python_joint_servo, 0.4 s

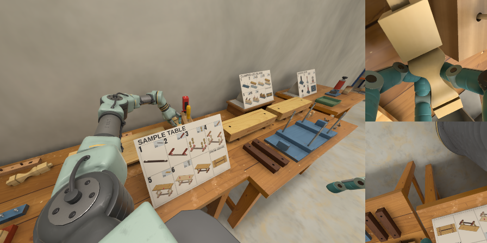R joints 111 35 -74 120 -108 132 112, 353 -135 326, 0 0 -100, -37 93 0, 142, tips 0 -82 147, 71 41 147, -71 41 147. L joints 94 69 -111 58 -74 71 -55, 541 566 81, 35 -30 -89, 90 -17 41, 12, tips 0 22 145, 13 -6 142, 3 -3 143. Torso joints 332. Base. Head 45 35. Camera 89 64 584, 58 58 -57, 70 -71 0
right.servo_j([1.946, 0.614, -1.284, 2.102, -1.878, 2.299, 1.956])
right.gripper.move(0.142)
right.move_thumb(0.000, -0.082, 0.147)
right.move_index(0.071, 0.041, 0.147)
right.move_middle(-0.071, 0.041, 0.147)
left.servo_j([1.641, 1.208, -1.944, 1.018, -1.293, 1.245, -0.963])
left.gripper.move(0.012)
left.move_thumb(0.000, 0.022, 0.145)
left.move_index(0.013, -0.006, 0.142)
left.move_middle(0.003, -0.003, 0.143)
torso.move(0.332)
base.move(0.000, 0.000, 0.000)
head.move(0.778, 0.605)

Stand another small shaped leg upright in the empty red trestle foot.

left.servo_j([1.668, 1.202, -1.952, 1.014, -1.297, 1.299, -0.879])
left.gripper.move(0.011)
left.move_thumb(0.000, 0.001, 0.134)
left.move_index(-0.010, 0.005, 0.127)
left.move_middle(0.025, 0.014, 0.120)
